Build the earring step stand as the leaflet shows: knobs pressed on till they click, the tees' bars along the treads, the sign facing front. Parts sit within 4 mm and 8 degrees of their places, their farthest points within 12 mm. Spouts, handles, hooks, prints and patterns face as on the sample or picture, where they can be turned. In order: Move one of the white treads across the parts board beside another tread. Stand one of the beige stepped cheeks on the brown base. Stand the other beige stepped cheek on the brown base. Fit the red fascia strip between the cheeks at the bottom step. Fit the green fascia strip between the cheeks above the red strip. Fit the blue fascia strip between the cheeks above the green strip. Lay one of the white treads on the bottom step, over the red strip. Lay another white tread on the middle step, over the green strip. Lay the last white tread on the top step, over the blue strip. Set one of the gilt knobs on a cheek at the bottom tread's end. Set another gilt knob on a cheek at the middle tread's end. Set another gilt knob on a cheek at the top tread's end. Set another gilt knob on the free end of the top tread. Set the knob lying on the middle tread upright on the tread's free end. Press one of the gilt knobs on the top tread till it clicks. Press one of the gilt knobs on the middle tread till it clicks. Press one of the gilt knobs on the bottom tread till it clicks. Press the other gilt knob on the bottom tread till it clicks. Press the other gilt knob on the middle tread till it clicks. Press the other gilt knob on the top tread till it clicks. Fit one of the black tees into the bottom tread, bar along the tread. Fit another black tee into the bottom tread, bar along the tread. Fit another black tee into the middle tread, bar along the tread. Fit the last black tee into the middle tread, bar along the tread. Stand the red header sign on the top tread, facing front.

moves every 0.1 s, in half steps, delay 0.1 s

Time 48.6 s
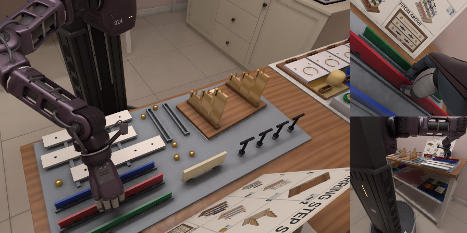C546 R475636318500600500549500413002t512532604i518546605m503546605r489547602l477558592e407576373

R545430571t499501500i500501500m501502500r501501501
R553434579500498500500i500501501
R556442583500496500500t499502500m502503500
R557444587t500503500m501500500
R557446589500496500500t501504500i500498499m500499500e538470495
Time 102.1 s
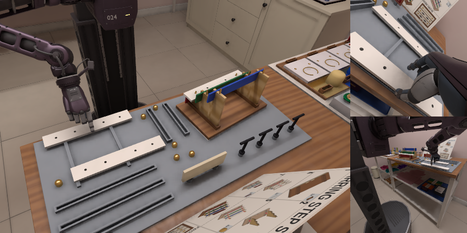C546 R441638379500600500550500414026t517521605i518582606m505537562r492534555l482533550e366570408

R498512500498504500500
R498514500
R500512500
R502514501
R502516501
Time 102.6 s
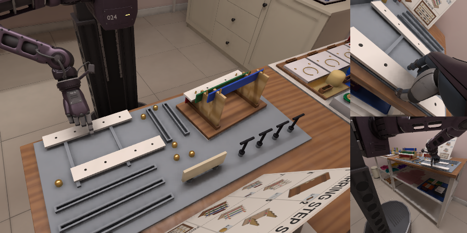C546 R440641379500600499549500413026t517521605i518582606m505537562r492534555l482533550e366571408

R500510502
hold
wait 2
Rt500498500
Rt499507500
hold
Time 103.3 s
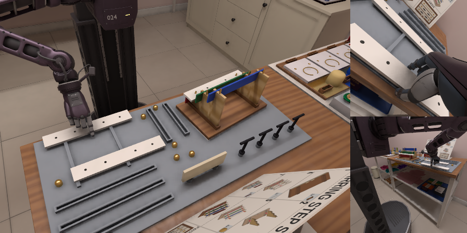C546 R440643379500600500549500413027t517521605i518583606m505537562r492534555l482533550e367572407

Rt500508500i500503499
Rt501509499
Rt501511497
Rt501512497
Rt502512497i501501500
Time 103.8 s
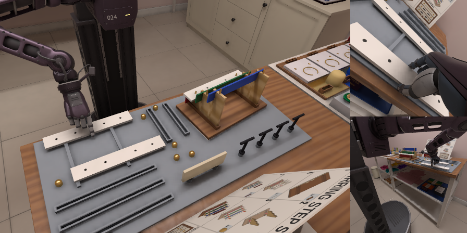C546 R440643379500600500549500413018t517531604i518586605m505537562r492534555l482533550e367572407

Rt502512496
Rt501509497
Rt501504499i500497501
hold
R502498501
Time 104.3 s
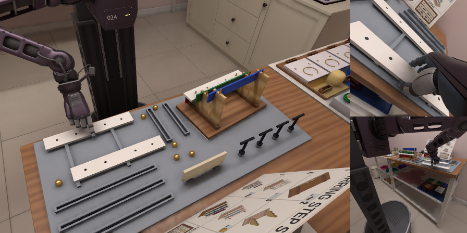C546 R440643379500600500549500413016t518535604i519590604m505537562r492534555l482533550e367572407

R502486501
R502472501
R500468502t499497500
R500472502t498494501
R500484502t498495501
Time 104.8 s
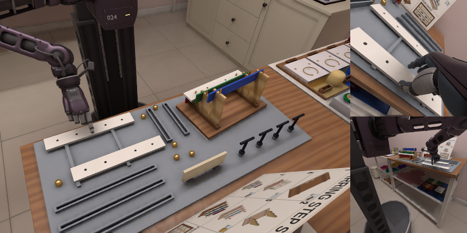C546 R440638379500600499549500413014t518535604i518585605m505537562r492534555l482533550e366571408

Rt499499500
hold
hold
B502504500
B506515500
B512529500
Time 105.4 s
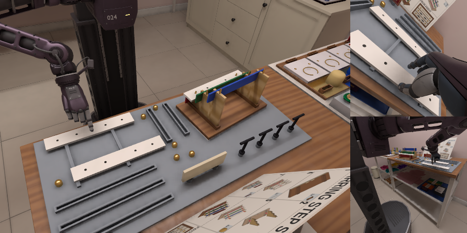C546 R441636379500600500549500413016t517532604i518585606m505537562r492534555l482533550e366570408

R511498501500500502500 B517542500
R511498501 B520548500
B520548500
B516541500
B511530500
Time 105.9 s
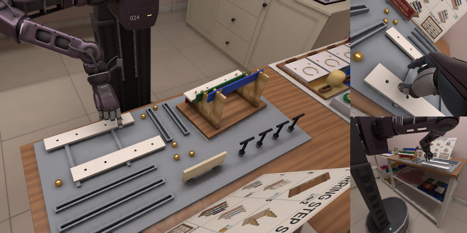C546 R465636383499600500549500413016t517532604i518585606m505537562r492534555l482533550e389570411

B506515500
hold
hold
hold
hold
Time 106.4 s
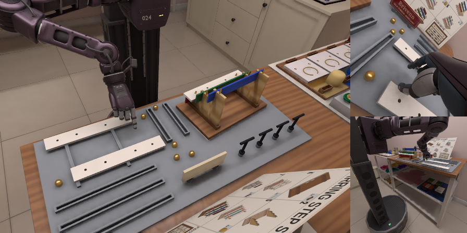C546 R472636383500600500549500413016t517532604i518585606m505537562r492534555l482533550e397570413

hold
hold
hold
R503480503
R509458504500498500500
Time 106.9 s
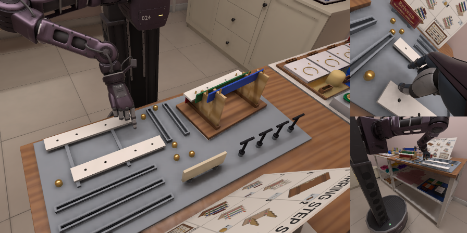C546 R472636384500600500549500413016t517532604i518585606m505537562r492534555l482533550e397570413

R525436510
R542426518500498500500
R563424527500496500500
R578434532e567450464
R587446536500496500500e585450462
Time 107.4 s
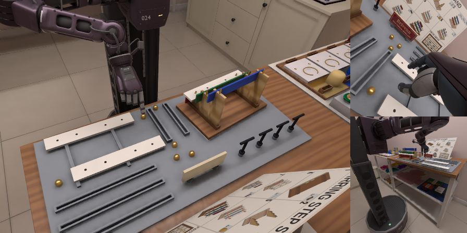C546 R480620387500600500550500414016t517532604i518585606m505537562r492534555l482533550e402564410

R594456538500496500500e594452464
R595466542500496500500e602446472
R597472541500496500500e612436484
R597476541e612440494
R600478543500496500500e612452501
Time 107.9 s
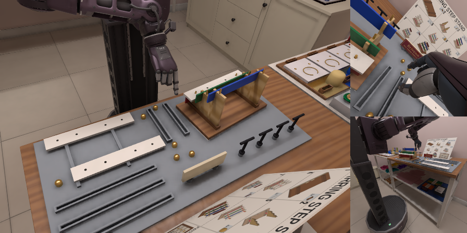C546 R505609397499600500553500415016t517532604i518585606m505537562r492534555l482533550e428549402

R600482543e611452513
R600482543500496498500e606460521
R600482543500496498500e600476522
R597484541501496498500e592490522
R595490542500496500500
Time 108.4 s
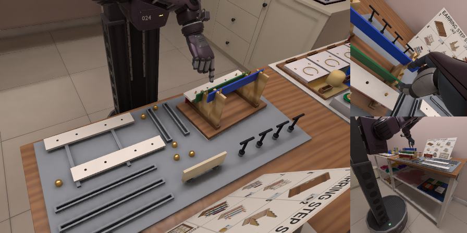C546 R531604408499600500556500417016t517532604i518585606m505537562r492534555l482533550e457538405

R588494538500496500500
R565502529
R537510517
R515510509
hold
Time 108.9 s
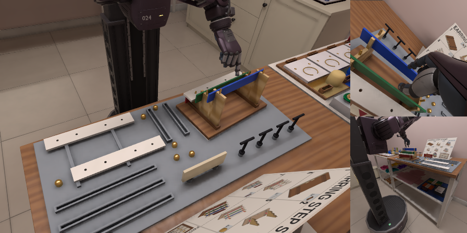C546 R550604416499600500558501418016t517532604i518585606m505537562r492534555l482533550e476540411

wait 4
R499500502
hold
R499498502
hold
hold
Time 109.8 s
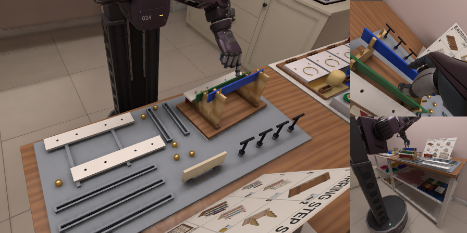C546 R550605416500600500558500418016t517532604i518585606m505537562r492534555l482533550e476540411

R500492502t495466501i494495500
R500486502i494495500
R500488502t497473499i496497499
Rt499489498i499502499
Ri500503498
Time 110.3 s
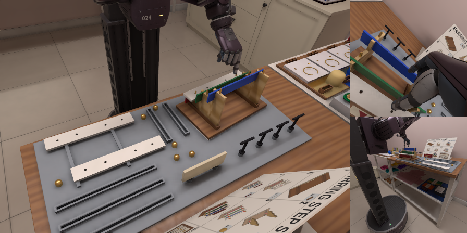C546 R550603416500600500558500418044t513500605i513577607m505537562r492534555l482533550e476539411

Ri500503498
Ri500503498 B500499500
Ri500504498 B496491500
Ri500504498 B491478500
Ri500504498 B485464500
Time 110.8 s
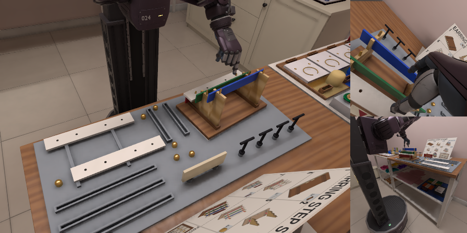C546 R549603416499600500558501418047t513498604i513577607m505537562r492534555l482533550e474539411

Ri500503498 B481455500
Ri500503498 B479451500
Ri500503498 B481454501
Ri500504498 B485464501
Ri500504498 B491478500
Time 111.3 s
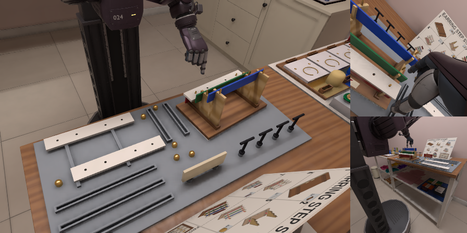C546 R522602412500600500558500418046t513498604i513577607m505537562r492534555l482533550e450539407

Ri500504498
Ri500504498
Ri500503498
Ri500503498
Ri500503498
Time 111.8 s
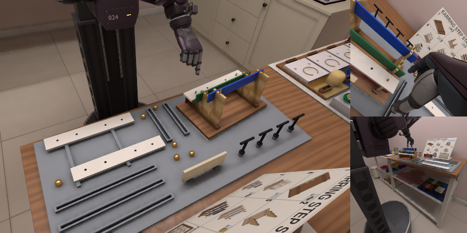C546 R520603412499600500558501418047t513498604i513577607m505537562r492534555l482533550e445539407

Ri500504498
Ri500504498
Ri500504498
Ri500504498
Ri500504498
R499500502i500503498
R484504496i500503498
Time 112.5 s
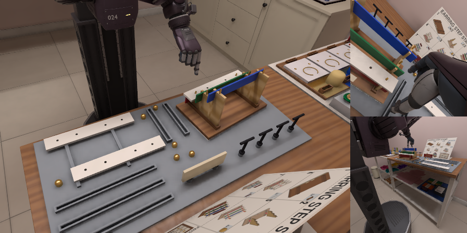C546 R519603412500600500558500418047t513498604i513577607m505537562r492534555l482533550e444539407

R466510486500502500500i500503498
R440518474i500504498e450494482
R421524464500504500500i500504498e431494478
R408528461500504500500i500504498e415504474
R401530459500504500500i500503498e407516474
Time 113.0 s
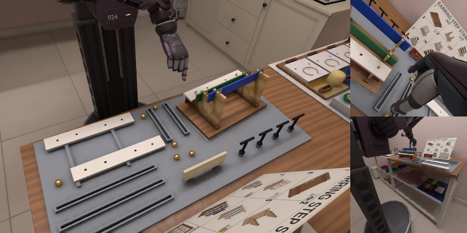C546 R507606406500600500556500417047t513498604i513577607m505537562r492534555l482533550e434539403

R400532457500504500500i500503498e401520477
R400534457500506502500i500503498
R401534459499506502500i500504498
R401534459498506500500i500504498
R403536459500506500500i500504498
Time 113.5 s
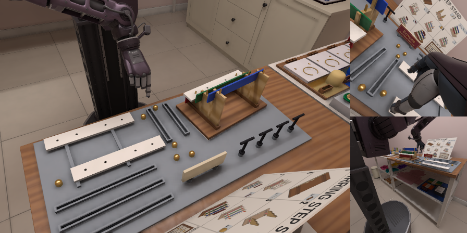C546 R481615395500600500553500415046t513498604i513577607m505537562r492534555l482533550e408545397

R405538458500506502500i500504498e389560510
R405542460i500504498e391570519
R405544458498504500500i500503498e392572531
R412548462i500503498e406570538
R421552466500502500500i500503498e421554539
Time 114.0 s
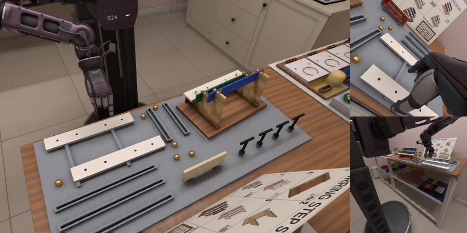C546 R455626383500600500549500413047t513498604i513577607m505537562r492534555l482533550e378561401

R444550475500502502500i500504498e453534526
R470542489i500504498
R491528498i500504498
hold
R500500500i500503498
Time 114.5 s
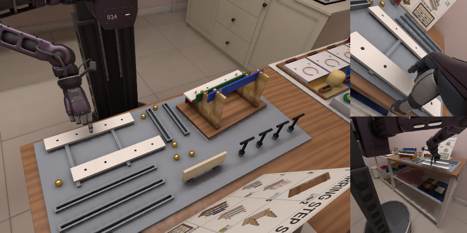C546 R442637377500600500548500412047t513498604i513577607m505537562r492534555l482533550e368569407

Ri500503498
Rt505503500i502503499
Rt505510501i503503500
Rt503514502i503503500
Rt501513501i503503500
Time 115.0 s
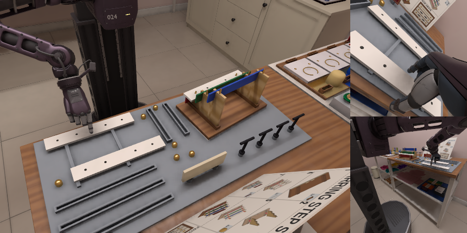C546 R442637377500600500548500412043t516501605i515577607m505537562r492534555l482533550e368570407

Rt500511500i502503499
hold
Rt500505499
Rt500504499
Rt501504499
